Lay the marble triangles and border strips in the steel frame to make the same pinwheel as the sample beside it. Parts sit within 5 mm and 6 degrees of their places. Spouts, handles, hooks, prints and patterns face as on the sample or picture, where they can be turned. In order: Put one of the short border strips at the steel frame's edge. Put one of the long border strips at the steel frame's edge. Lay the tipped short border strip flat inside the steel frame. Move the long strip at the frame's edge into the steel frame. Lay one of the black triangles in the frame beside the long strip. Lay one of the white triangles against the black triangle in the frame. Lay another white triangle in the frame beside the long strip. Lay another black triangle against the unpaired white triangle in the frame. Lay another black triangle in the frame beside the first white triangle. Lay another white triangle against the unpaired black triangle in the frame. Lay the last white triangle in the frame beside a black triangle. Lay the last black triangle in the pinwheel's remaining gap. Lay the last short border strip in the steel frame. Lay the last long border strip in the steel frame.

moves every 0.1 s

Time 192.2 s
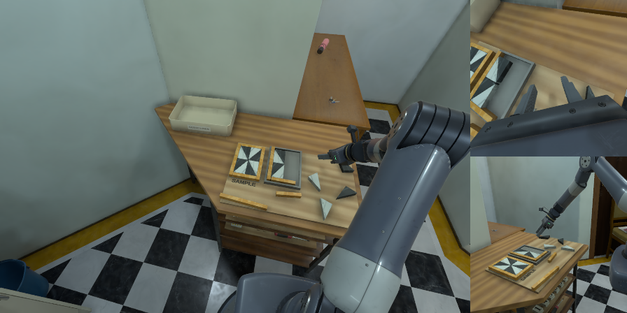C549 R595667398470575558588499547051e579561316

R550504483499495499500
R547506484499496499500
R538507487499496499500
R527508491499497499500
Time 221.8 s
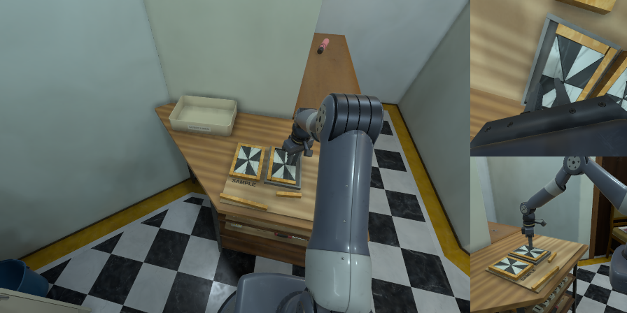C549 R560673396501600502413502451026e550563328

R501499498500468500500
R501495495498479498500
R499492492496488496500
R497491485494489493500
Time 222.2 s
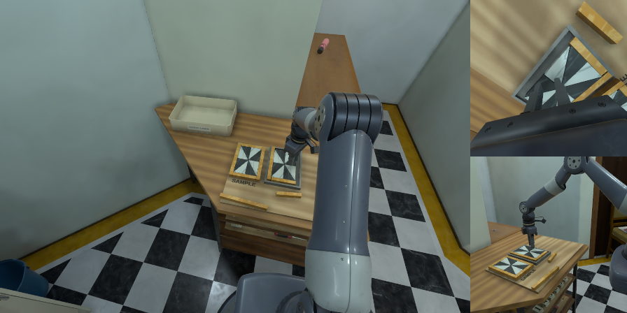C549 R560671393505600498431502428026e549562327

R497492479492487491500
R495493474492487491500
R494494471492487490500
R494495471493487490500
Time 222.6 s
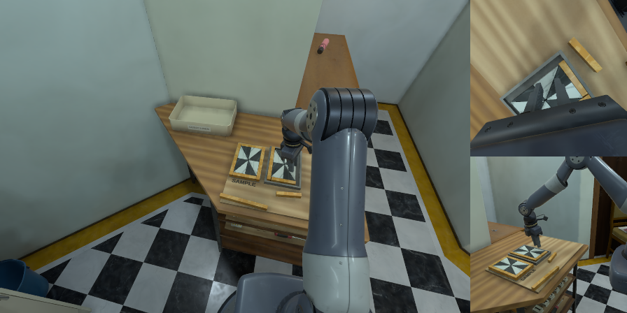C549 R557669382521597489447501415026e544558324

R494496471494486489500
R495498471494486489500
R495499472494487489500
R495501472495487489500
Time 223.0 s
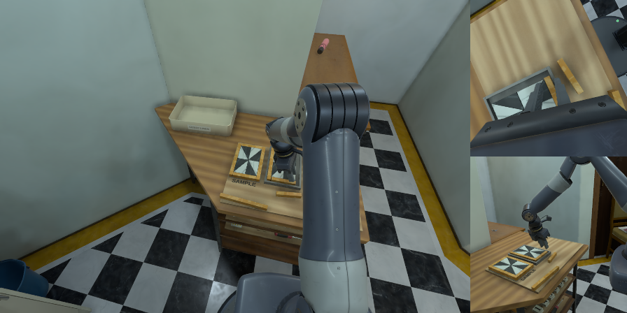C549 R555668370539591487466501406026e537554321

R494501472496487488500
R496502475497487488500
R497504480497486488500
R498505486498488489500
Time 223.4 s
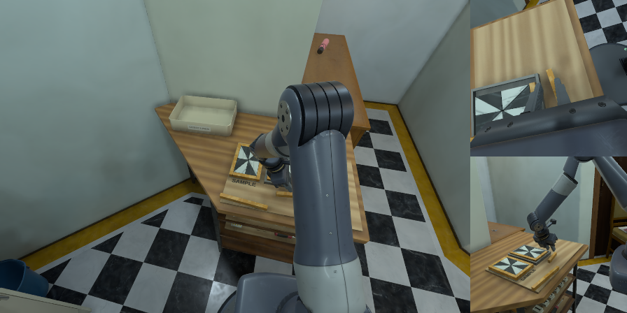C549 R553670361557582493486501401026e529552318

R499505491498491491500
R501503495499495495500
R501501498
hold
hold
